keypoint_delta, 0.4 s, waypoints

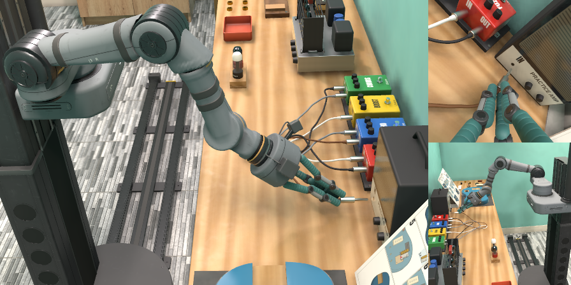R 213 841 924, 79 62 -4, 62 -79 -3, 9. Base. Camera 884, -4 59 81, 100 6 0

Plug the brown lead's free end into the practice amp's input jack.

R506500501506492501495506502 B500500500
